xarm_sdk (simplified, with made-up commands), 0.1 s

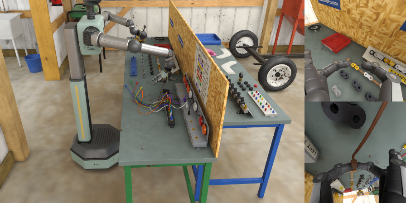R 638 -190 57, -15 44 -89, -99 -13 10, 8, tips 0 -15 128, 23 87 141, 0 11 130, -23 88 140. L 562 516 227, 73 50 -47, 57 -82 1, 25, tips 0 23 129, 23 -102 129, 0 -20 131, -23 -103 129. Base. Camera 420 -2284 1057, 5 87 -49, 100 -6 0
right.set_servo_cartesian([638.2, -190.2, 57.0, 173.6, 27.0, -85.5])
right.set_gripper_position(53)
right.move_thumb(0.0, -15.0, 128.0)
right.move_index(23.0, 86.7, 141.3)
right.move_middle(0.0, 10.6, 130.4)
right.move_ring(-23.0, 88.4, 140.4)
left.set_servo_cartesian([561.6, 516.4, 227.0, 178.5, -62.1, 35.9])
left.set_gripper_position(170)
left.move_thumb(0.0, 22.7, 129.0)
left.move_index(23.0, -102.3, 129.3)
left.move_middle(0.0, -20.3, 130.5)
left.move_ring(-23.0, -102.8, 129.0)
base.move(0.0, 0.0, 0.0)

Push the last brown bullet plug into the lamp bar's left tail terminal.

right.set_servo_cartesian([638.2, -190.0, 56.5, 173.5, 27.1, -85.5])
right.set_gripper_position(0)
right.move_thumb(0.0, -5.5, 121.7)
right.move_index(23.0, 84.7, 142.4)
right.move_middle(0.0, -6.6, 119.6)
right.move_ring(-23.0, 87.4, 140.4)
left.set_servo_cartesian([562.0, 516.4, 226.7, 178.7, -62.1, 35.7])
left.set_gripper_position(171)
left.move_thumb(0.0, 23.0, 129.2)
left.move_index(23.0, -101.8, 129.5)
left.move_middle(0.0, -20.4, 130.5)
left.move_ring(-23.0, -102.9, 128.7)
base.move(0.0, 0.1, 0.0)
